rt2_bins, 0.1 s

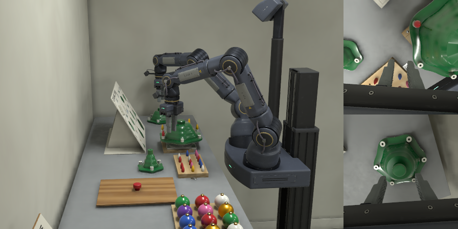R 459 -551 983, 0 0 -100, -34 -94 0, 54. L 448 39 976, 1 0 -100, -72 -69 0, 23. Base. Camera 605 1850 1524, -8 -96 -26, -100 9 0

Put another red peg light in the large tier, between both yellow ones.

0 128 128 128 128 128 128 130 125 145 125 128 128 121 201 128 128 128
